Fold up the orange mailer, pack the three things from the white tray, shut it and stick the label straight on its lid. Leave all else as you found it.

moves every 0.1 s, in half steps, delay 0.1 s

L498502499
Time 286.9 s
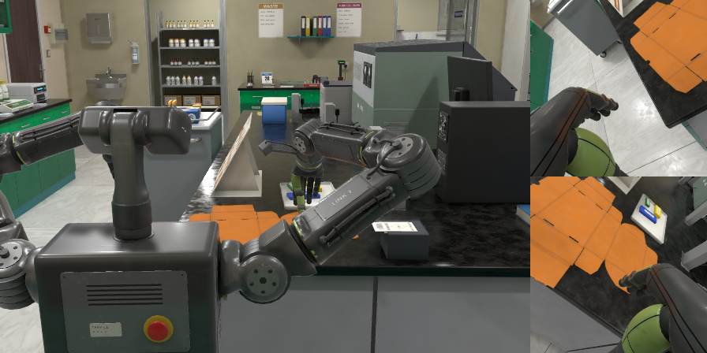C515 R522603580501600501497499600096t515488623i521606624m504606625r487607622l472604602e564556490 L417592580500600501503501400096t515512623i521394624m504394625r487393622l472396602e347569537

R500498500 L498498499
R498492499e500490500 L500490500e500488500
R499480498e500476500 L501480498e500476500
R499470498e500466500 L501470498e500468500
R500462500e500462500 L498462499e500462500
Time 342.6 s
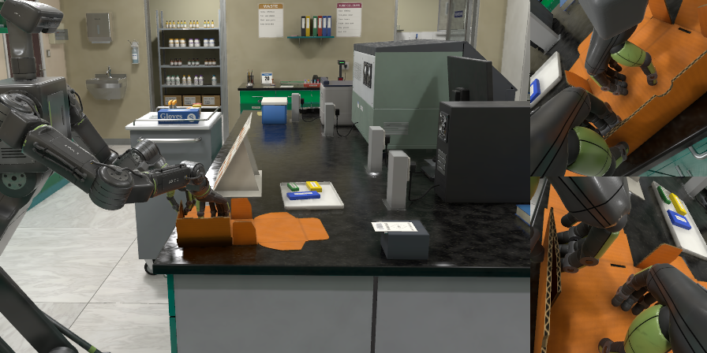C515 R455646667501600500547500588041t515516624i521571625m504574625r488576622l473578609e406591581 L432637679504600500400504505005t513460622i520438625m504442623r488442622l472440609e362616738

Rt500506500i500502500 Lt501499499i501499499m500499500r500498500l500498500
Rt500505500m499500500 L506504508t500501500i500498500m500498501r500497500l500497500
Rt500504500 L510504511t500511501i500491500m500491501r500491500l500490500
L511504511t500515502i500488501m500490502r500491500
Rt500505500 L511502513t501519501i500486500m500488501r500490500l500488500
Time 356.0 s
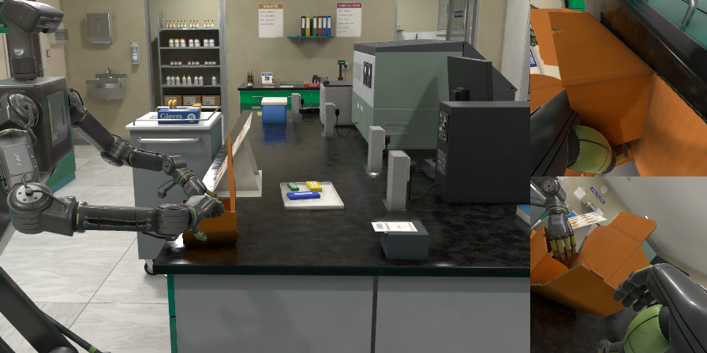C515 R461626595527574561510435575052t515514625i521580625m504580625r488582622l473583609e378593543 L459642690576564507495495600000t516460624i521446625m504448626r487450621l472450610e362604755

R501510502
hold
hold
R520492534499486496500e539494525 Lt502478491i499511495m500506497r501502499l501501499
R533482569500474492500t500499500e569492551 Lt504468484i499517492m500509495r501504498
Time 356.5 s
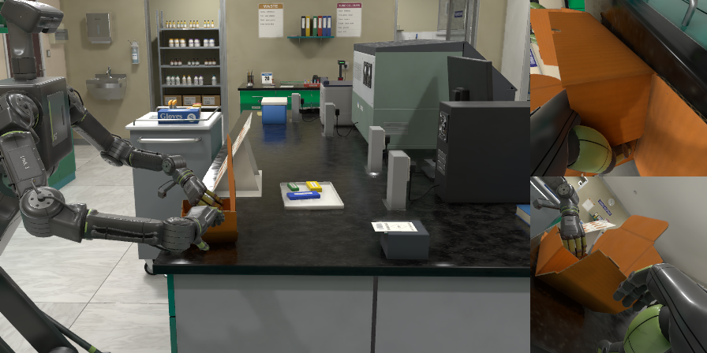C515 R461629596526574562506435576052t515514625i521580625m504580625r488581622l473583609e382593546 L459642690576564507495495600000t516460624i521446625m504448626r487450621l472450610e362604755

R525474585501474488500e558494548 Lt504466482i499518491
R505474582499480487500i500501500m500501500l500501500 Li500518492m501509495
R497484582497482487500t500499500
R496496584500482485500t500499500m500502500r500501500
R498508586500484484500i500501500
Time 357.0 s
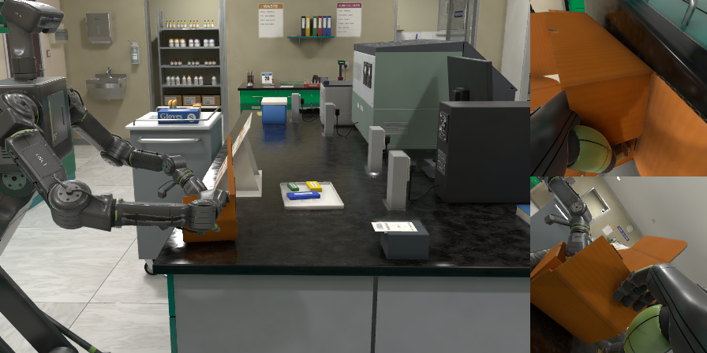C515 R465623619520572567482436574053t515513625i521581625m504581625r488581622l472584609e392594557 L459643690576564507496495600000t516458623i516445625m504448625r488451621l473451609e362604755

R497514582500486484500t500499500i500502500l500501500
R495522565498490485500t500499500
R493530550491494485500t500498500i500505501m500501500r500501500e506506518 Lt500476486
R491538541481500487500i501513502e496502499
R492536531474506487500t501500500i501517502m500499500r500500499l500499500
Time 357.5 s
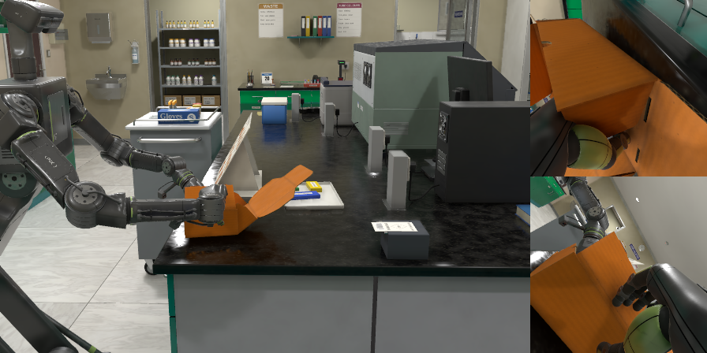C515 R465627635525571566466443574050t515511625i520571624m504582625r487583622l472585609e395596563 L458644690576564507496494600000t520449621i516444626m505456621r488453620l473451609e362604755

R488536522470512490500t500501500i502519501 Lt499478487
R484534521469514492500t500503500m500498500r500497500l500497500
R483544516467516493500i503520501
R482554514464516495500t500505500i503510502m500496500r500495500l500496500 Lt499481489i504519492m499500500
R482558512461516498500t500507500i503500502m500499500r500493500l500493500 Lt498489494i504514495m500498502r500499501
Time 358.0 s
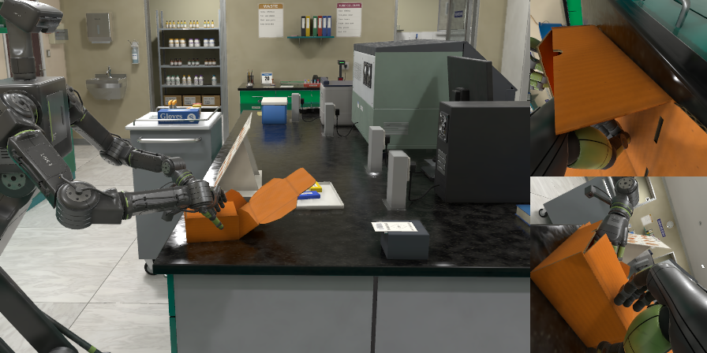C515 R464630636540581542472467590049t515513625i518575623m504580625r488580622l472582609e392592555 L458644690577563506497494600000t521449621i516443626m505456621r488453620l473451609e362604755

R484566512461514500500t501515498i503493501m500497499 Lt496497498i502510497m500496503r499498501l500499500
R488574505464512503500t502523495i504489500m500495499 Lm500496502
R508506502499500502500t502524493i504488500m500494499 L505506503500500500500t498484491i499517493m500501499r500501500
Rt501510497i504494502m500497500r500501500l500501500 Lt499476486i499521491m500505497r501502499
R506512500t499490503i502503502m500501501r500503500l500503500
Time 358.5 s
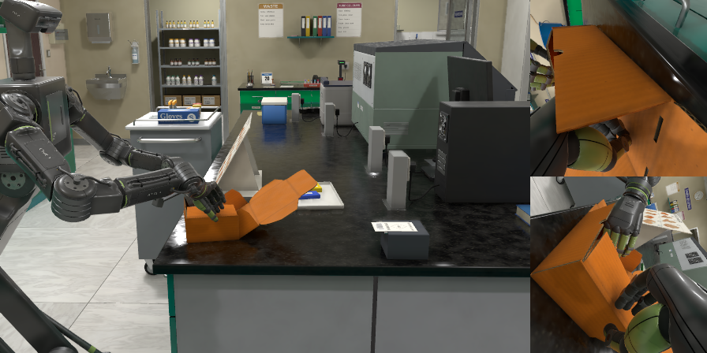C515 R464628638545584531478477595014t517540619i519564623m504574624r488574622l472576609e393590554 L458644691576565506497494600000t521451621i520443626m504454622r488452620l473450609e362603756

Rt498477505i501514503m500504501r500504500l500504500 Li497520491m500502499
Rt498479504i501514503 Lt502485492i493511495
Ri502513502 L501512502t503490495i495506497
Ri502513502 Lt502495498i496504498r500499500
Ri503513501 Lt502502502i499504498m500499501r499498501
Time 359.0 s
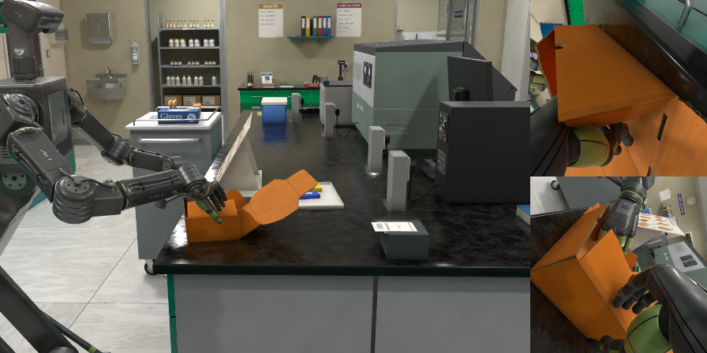C515 R464628637546584530478478595042t515517624i519571624m504577625r488578621l472579609e393589553 L459643691577563506497495600000t514438615i521453623m504456621r489454620l473450609e362604756

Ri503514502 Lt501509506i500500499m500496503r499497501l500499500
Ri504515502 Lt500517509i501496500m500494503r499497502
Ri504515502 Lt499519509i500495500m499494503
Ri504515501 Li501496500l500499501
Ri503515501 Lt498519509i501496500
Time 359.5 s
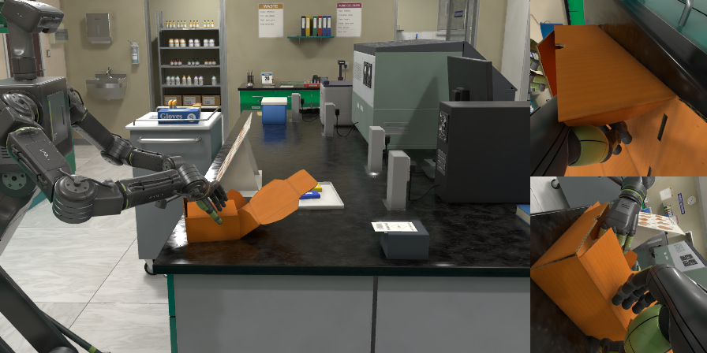C515 R465628637546584530478478595045t515516624i521575625m504577625r488578621l472580609e393589553 L458643690577563506497495600000t514439617i523451622m504455622r487450622l473449609e362604756

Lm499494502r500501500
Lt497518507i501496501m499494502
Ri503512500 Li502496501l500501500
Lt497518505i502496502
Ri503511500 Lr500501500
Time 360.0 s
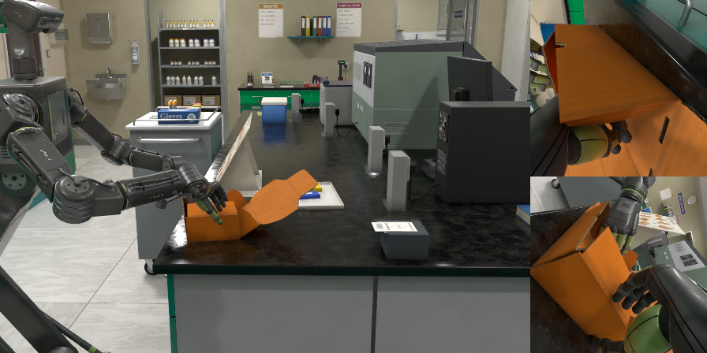C515 R465628637546584530478478595046t515516624i521578626m504577625r488578621l472580609e393589553 L458643690577564506497495600000t514440619i524450621m504454622r487451622l473449610e362603756

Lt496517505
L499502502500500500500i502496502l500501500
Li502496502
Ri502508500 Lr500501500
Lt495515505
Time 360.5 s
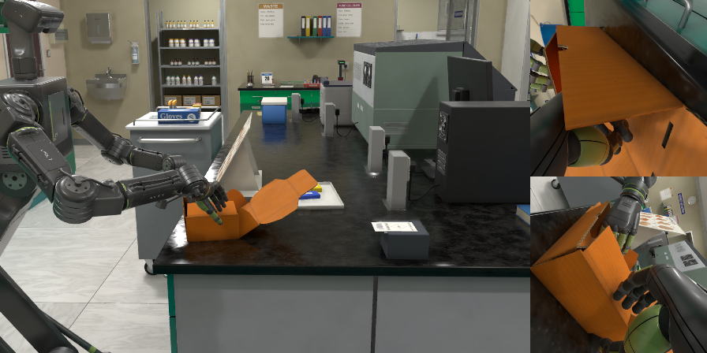C515 R465628637546584530478478595048t515516624i522581626m504577625r488578621l472580609e393589554 L458642691577564505497495600000t515443619i525449623m504455621r487452622l472450610e362603756

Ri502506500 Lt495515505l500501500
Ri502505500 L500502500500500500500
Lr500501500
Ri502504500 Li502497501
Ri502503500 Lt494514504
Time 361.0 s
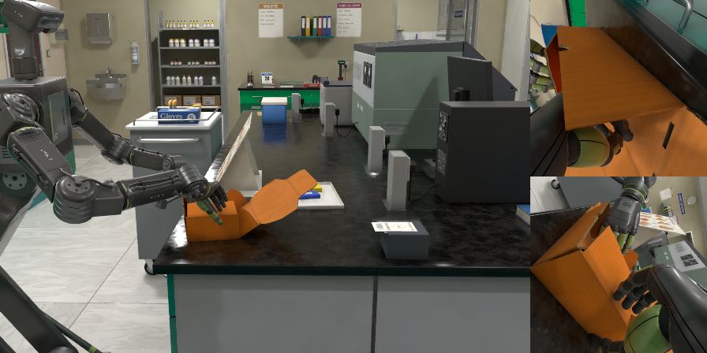C515 R465628637546584530478478595048t515516624i521581625m504577625r488578621l472580609e393589554 L458642691577564504498495600000t515444619i525449623m504455621r487453622l472451610e362603756

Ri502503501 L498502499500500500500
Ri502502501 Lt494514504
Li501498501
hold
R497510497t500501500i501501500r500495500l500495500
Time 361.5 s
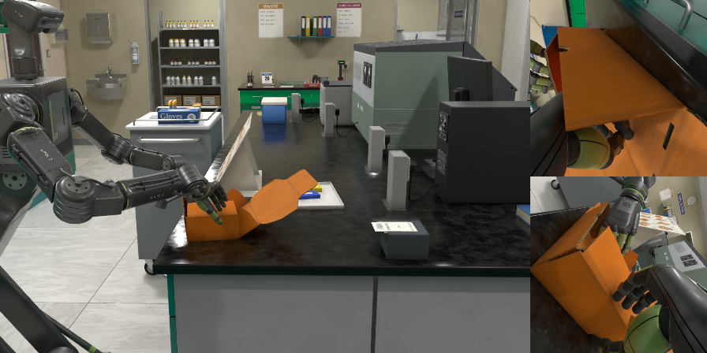C515 R465628637546584530478478595047t515516624i521579626m504577625r488578621l472580609e393589554 L458642690577564504498496600000t515446619i527446624m504456620r487453622l472451610e362603756

R497500489t501506500i500497500m500498500 Lt494518505i500495501m499488504r500494500l499495500
R497484479t501512498i500494499m500497499 L501500502t494527505i501488501m498482504r499485501l498484501
R499466467498500499500t501514498i500492499m500496499 L503496503501498498500t494530505i501484501m498481503r500482500l499477501
R500452461t500497500i500499500m500499500r500503500l500503500 L503488505501498496500t497523502i500488500m500484501l501484500
R498446460m500501501r500503500 L498468508t502513500i498494500m501490501r501492499l502493499
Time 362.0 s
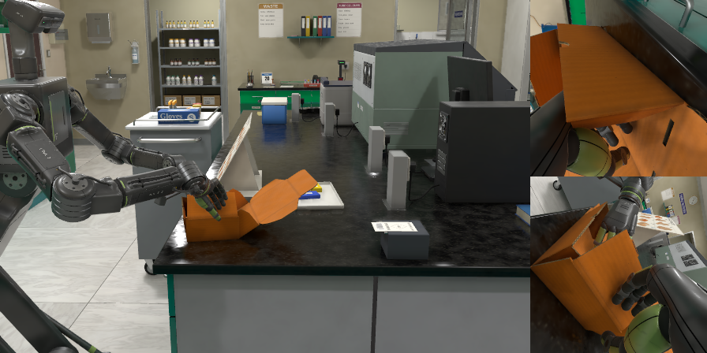C515 R465623632546584529478479595030t516528623i521572625m504574624r488573621l472575609e392586549 L459642691577564505498495600022t510473624i528433625m502438624r487438622l471433611e362603757

R494444467 L498446514502496501500t503504500r500494500l501498499
R491444481 L502430517500486508500t502498500i498500500r500496500
R485452502499502504500 L507428520500480516500i498501500
R486472546497510512500 L521450524498486522500t501497500i497501500
R486496583492520521500 L532476527497496528500t501498500
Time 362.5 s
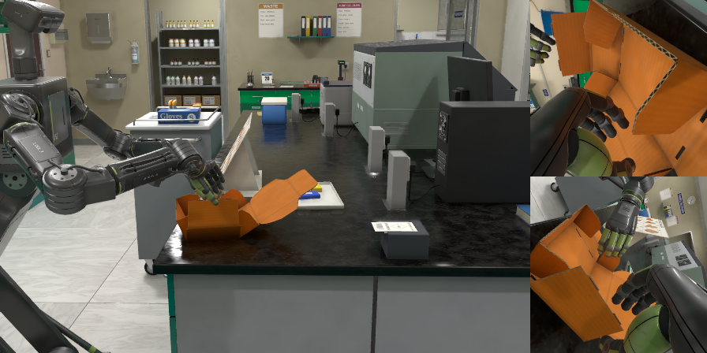C515 R463609628545585528480479596041t515519624i521575625m504575625r488576622l472578609e393580547 L460626695571569512488495599032t513478624i525430625m503430625r487431622l472429610e367597759

R486512600491524525500e550490553 L539490531496500532500i498501500
R485524597493524525500 L537490531494500531500t501499500m501500500
R485540589493524525500 L536488528494500531500i499500500
R485556581491524525500 L533488525495500528500i499500500
R490568570492524523500 L519494513498500516500t501499500i499500500m500501500
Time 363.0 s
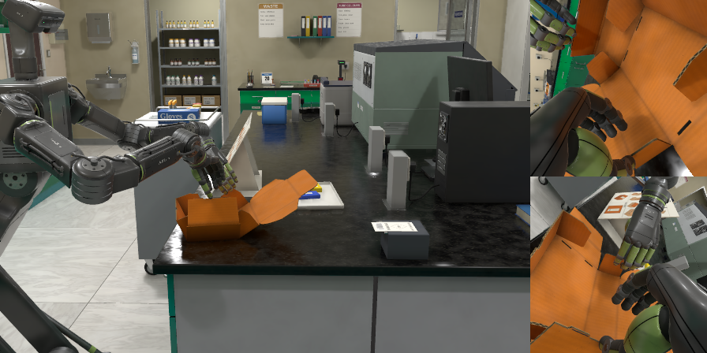C515 R459615653528595513506485599041t515519624i521575625m504575625r488576622l472578609e405581564 L469623703547588509489496599030t514476624i522431625m504430625r487431622l472429610e381589754

R492576562494524523500t500500501
R495582559493526525500
R496590553491526525500t501496501
R496598553491524525500t501493501
R495626548493520525500t505499502 L502504501
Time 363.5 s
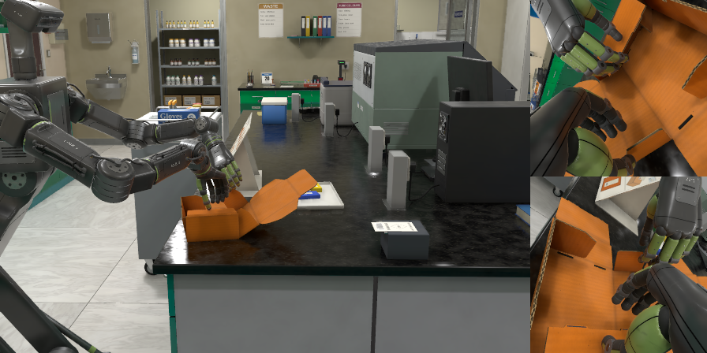C515 R457628671509600502531496595045t508515623i521575625m504575625r488576622l472578609e410584584 L470622704544589508489496599029t514475624i521431625m504431625r487431622l472429610e382588753

R506504491502496499500t512505503i500501500m500501500r500501500l500501500 L508506502
Rt513506503
Rt511504501i500501500
R495508495
R495508497504500499500t505504500
